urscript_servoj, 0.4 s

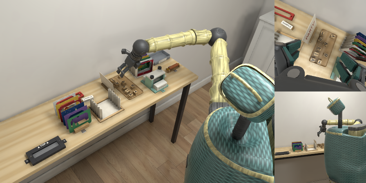R joints 166 75 24 122 84 81 69, 624 -507 187, 36 -21 -91, -50 -87 1, 112. Torso joints 505. Base. Camera 327 723 1179, 13 -72 -68, -97 -23 6
servoj([2.8886, 1.3137, 0.4249, 2.1359, 1.4667, 1.4165, 1.2014])
rq_move(0)
set_torso([0.505])
set_base([0.000, 0.000, 0.0000])

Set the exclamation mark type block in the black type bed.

servoj([2.7914, 1.3669, 0.4980, 2.1619, 1.4110, 1.4320, 1.2222])
rq_move(131)
set_base([0.000, 0.000, 0.0001])
